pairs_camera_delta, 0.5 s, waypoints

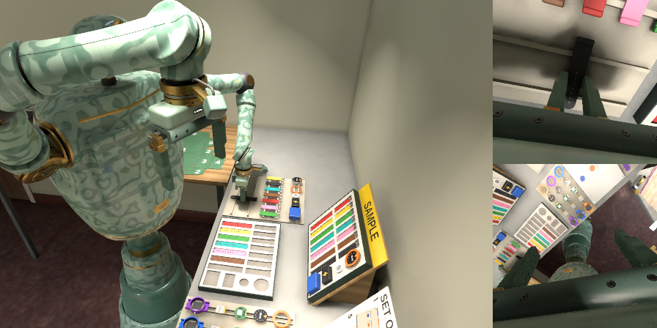R -87 3 549, 3 85 53, -64 43 -64, 110. L -12 136 1357, 0 83 55, -18 54 -82, 21. Base. Camera 885, -1 -84 -55

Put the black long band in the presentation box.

R: position x=+0 y=+0 z=+0 | L: position x=+0 y=-8 z=-6 grip=-10 | base forward=+0 left=+0 turn_left=+0.0
